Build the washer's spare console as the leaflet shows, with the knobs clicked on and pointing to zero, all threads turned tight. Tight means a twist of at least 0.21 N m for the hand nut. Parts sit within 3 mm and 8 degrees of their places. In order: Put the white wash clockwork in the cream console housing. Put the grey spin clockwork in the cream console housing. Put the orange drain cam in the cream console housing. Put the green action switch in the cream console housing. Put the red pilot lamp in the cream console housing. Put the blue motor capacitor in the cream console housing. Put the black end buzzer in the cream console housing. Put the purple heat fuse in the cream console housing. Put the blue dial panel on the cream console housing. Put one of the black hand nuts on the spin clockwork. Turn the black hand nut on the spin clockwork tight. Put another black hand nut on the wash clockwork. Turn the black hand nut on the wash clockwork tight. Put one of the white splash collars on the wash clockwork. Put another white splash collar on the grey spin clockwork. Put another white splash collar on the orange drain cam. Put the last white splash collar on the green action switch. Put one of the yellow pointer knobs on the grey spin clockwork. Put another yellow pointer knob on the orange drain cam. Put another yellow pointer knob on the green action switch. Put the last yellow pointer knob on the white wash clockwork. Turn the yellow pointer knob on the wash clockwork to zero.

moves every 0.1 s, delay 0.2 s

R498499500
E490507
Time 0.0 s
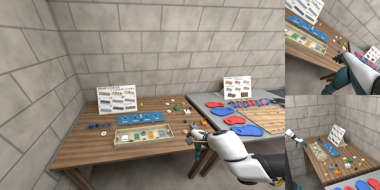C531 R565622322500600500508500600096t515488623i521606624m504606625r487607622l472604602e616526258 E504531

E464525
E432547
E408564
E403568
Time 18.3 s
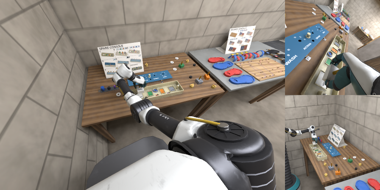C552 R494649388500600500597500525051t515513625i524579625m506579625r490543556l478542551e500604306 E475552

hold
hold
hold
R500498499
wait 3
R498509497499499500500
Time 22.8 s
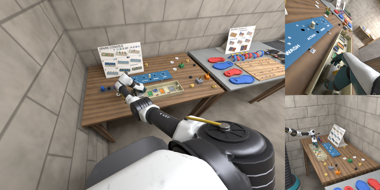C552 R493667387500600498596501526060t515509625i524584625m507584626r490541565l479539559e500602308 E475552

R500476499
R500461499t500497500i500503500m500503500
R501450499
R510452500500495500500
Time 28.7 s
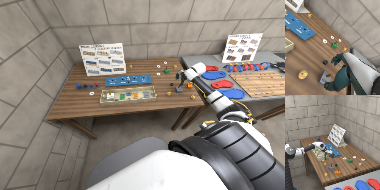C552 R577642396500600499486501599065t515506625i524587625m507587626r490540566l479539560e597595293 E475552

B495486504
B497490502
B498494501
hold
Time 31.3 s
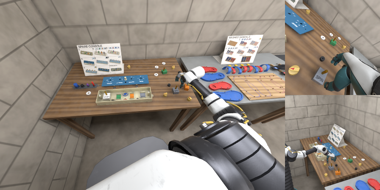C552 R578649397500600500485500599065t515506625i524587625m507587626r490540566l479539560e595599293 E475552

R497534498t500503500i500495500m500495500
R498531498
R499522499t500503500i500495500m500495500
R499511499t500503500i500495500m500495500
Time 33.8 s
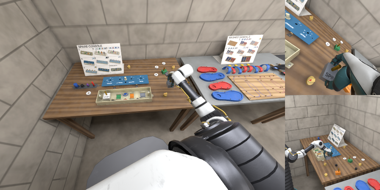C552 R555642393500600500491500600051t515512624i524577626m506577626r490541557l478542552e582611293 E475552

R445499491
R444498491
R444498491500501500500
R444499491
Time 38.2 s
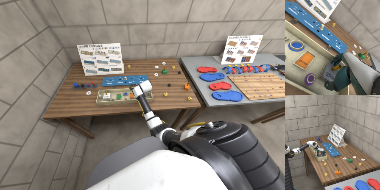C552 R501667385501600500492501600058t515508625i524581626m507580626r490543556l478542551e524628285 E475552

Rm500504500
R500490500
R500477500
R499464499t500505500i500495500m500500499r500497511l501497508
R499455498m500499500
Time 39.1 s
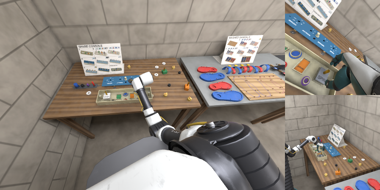C552 R501647385500600500492500600052t515513625i524578626m507583626r490540566l479539559e523626288 E475552

R500496499t500502500i500500499m500495500r499500500
Rt500505500i500498500m500497500r500500499
Rt500500501i500502500m500498500r500500501
Rt500499500 B500499500
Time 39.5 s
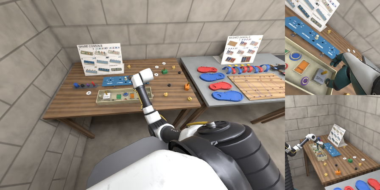C552 R501643384501600499492501600046t515517624i524576625m507579625r490540565l479539559e522625290 E475552

Ri500501500 B499495500
B498487500
B497479500
B496470499
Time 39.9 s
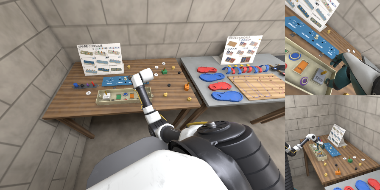C552 R501643385501600499492501600046t515516624i524577625m507578625r490540566l479539559e522625290 E475552

R503499500500500501500 B494463499
B494458499
B494456499
B493453499
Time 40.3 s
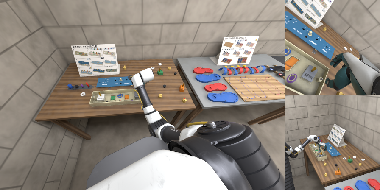C552 R501643385500600500492500600046t515516624i524577625m507578625r490540566l479539559e521625289 E475552

B493454499
B493457499
B494461499
B495467499
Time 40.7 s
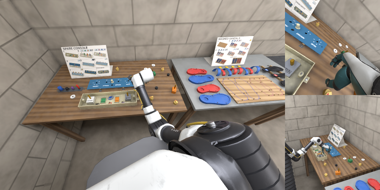C552 R501643385500600499492501600046t515516624i524577625m507578625r490540566l479539559e522625290 E475552

B496474500
B497481500
B499491500
hold
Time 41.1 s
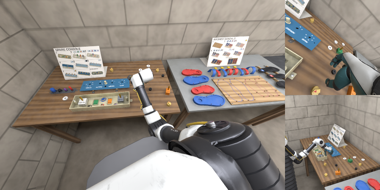C552 R500643384500600499492501600046t515516624i524577625m507578625r490540566l479539559e519625289 E475552

hold
R513498501500491500500 B500500500
R531499504500482500500
R545499506500475500500
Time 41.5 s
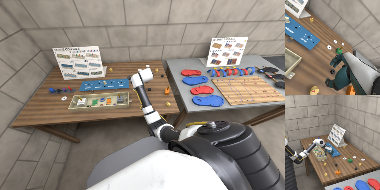C552 R500642384500600499491501600046t515516624i524577625m507578625r490540566l479539559e521625290 E475552

R548499506500471501500
R548498506500469501500
R546497505500469500500
R547497505500468500500
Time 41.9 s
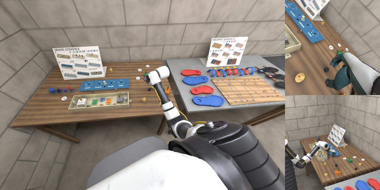C552 R518643387500600500455501589046t515516624i524577625m507578625r490540566l479539559e546624295 E475552

R547497506500469501500
R549498506500469501500
R547498506500471501500
R542498506500474500500
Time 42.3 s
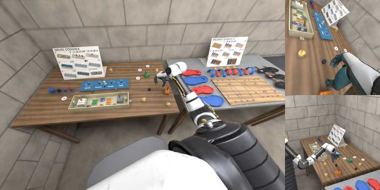C552 R538643390501600500421501561046t515516624i524577625m507578625r490540566l479539559e574611301 E475552

R534501505500478500500
R523510503500484500500
R513518500500490500500
R506514499500495500500
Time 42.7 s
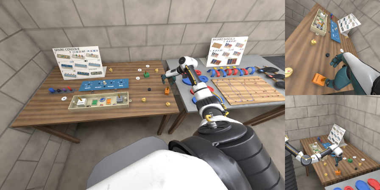C552 R554644393500600500404500529046t515516624i524577625m507578625r490540566l479539559e579600308 E475552

hold
hold
hold
hold
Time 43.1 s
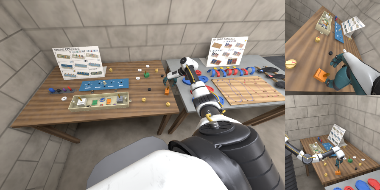C552 R557649393500600500403500523046t515516624i524577625m507578625r490540566l479539559e576599311 E475552

hold
R499498498
hold
R499497498
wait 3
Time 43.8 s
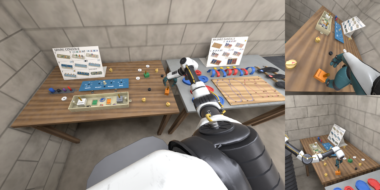C552 R557648393500600500403500523046t515516624i524577625m507578625r490540566l479539559e577599311 E475552

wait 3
R499512498
R499526498500501500500
R498535498
R499534499501501500500t500505500i500496500m500495500
R499530499
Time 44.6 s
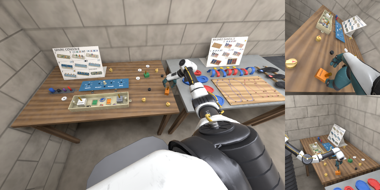C552 R557652393500600500403500523046t515516624i524577625m507578625r490540566l479539559e575601311 E475552

R499522498t500505500i500496500m500495500
R499511498t500504500i500496500m500495500
Rt500504500i500496500m500495500
R500498499t500501500i500496500m500495500
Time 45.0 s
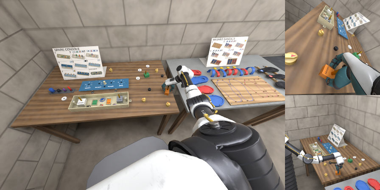C552 R556667393500600500403500524037t515520624i524573625m506573625r490540566l479539559e569602313 E475552

Ri500501500m500499500
Rt500508499i500499500m500497499r500500499
Rt501515497i499496499m500495498r500500497l500500498
Rt501519495i499492498m499492497l501500497
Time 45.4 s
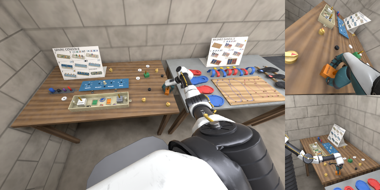C552 R557668393500600500403500524034t515521625i524570625m507569626r490540566l479539559e568602313 E475552

Rt501517496r500500497
Rt501517496i499491498m499490497r500500497l501501497
R499492498r500500497
R499481498r500500497l500500498
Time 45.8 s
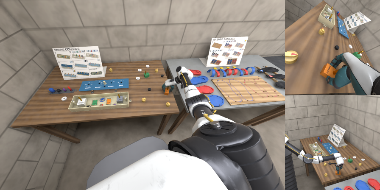C552 R557668393500600500403500524031t516524624i523570625m506570625r490540563l479539557e568602313 E475552

R500470498m500491497r500500497l500500498
R500461498
R497455497
R490451496t500517496r500501498l500501498
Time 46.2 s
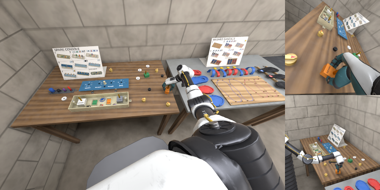C552 R556662393500600500403500524031t516524624i523570625m506569625r490540560l479539554e572602311 E475552

R478460492
R463475487500502500500
R452490483r499501499l500501499
R448496482499502500500
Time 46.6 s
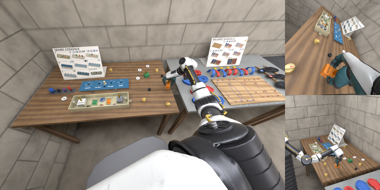C552 R552644392500600501403500524031t515523624i523570625m506569625r490541557l479540552e578600309 E475552

R447498482499502500500
R449499483500502501500r500502499l500501500
R448499483500502501500
R448498482500502500500
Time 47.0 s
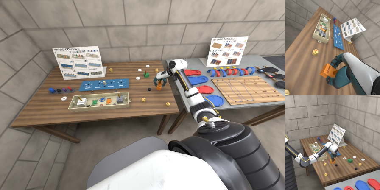C552 R532642385501600500404501528031t515523624i523570625m506569625r490541556l478541551e573609305 E475552

R448497482500502500500
R448498482500502500500
R449498483500502500500
R449499483
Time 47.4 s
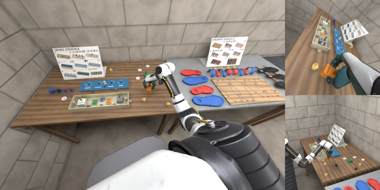C552 R511642378500600500405500531031t515523624i523570625m506569625r490543556l478542551e556618301 E475552

R456499485500501500500
R464498487500502500500
R476497491
R489498495
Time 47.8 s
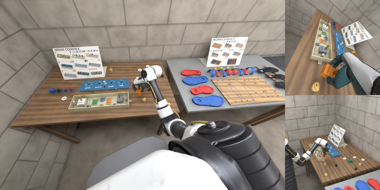C552 R493642372500600500405500532031t515523624i523570625m506569625r490543556l478542551e535624296 E475552

hold
hold
hold
B500500501
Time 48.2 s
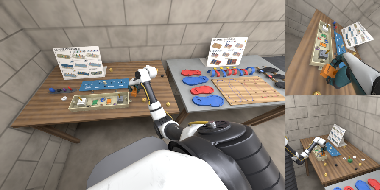C552 R485642370500600500406500534031t515523624i523570625m506569625r490543556l478542551e528624294 E475552

B502499508
B505496522
B509494538
B512492551
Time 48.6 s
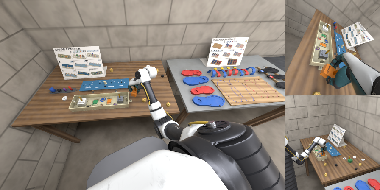C552 R485642370500600500406500534031t515523624i523570625m506569625r490543556l478542551e528624294 E475552

B514490561
B516489567
B517490570
B516490568
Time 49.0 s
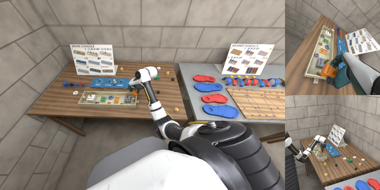C552 R485642370500600500406500534031t515523624i523570625m506569625r490543556l478542551e528624294 E475552

B515491563
B512492553
B509494540
B506496525
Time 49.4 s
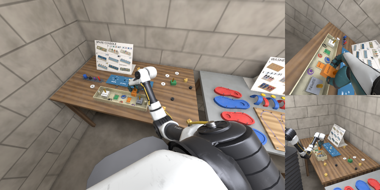C552 R484642369500600499406500534031t515523624i523570625m506569625r490543556l478542551e528624293 E475552

hold
hold
hold
R499498499
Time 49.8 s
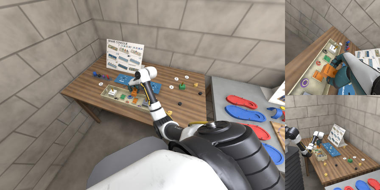C552 R485642369500600500406500534031t515523624i523570625m506569625r490543556l478542551e528624293 E475552

hold
hold
hold
hold
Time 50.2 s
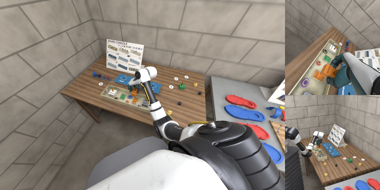C552 R485642370500600500406500534031t515523624i523570625m506569625r490543556l478542551e528624294 E475552

R500500498
R500509498
R500518497
R500514498501500500500
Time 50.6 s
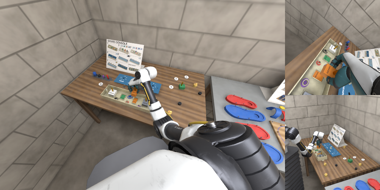C552 R485643369500600500406500534031t515523624i523570625m506569625r490543556l478542551e528624294 E475552

R500505498
hold
hold
R499498499
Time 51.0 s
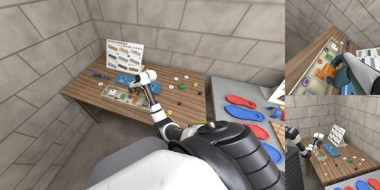C552 R485648369500600500406500534031t515523624i523570625m506569625r490543556l478542551e529625292 E475552

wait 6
R497510499
R494522499500499500500
R495529499
R497527499
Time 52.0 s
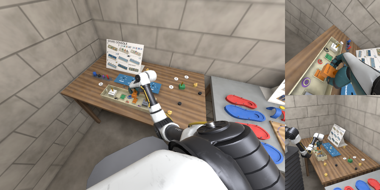C552 R484649369500600501406500534031t515523624i523570625m506569625r490543556l478542551e529626291 E475552

R499523499
R500518498
R500512498
R500507499
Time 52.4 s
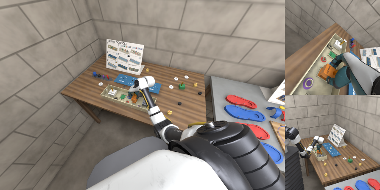C552 R483660369500600500406500533031t515523624i523570625m506569625r490543556l478542551e528627289 E475552

R499505499
R499505499
hold
hold
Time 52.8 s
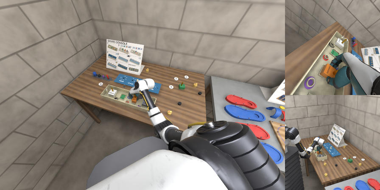C552 R483666369500600500406500533031t515523624i523570625m506569625r490543556l478542551e528627288 E475552

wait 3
R500498499t500509498i500496499m500495498
Rt501500500i500499500m500499500
R500497499t500498500i500502500m500502500
Rt500497500i500504500m500504500
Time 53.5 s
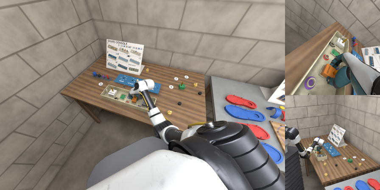C552 R483667369500600500406500533031t515523624i523570625m506569625r490543556l478542551e528627288 E475552

R500498499
Ri500501500
Rm500501500r500498504l500498503
Rr500499504l500499503
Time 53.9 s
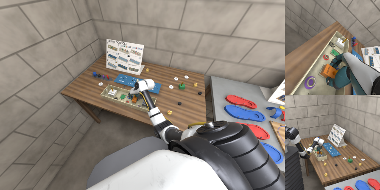C552 R483667369500600500406500533038t515520624i523573625m506573625r490543556l478542551e529627288 E475552

Ri500501500r500498507l501498506
R500490499l501499504
R499476499r500500503l500500503
R499461499t500494500i500507500m500507500r500500502l500500502
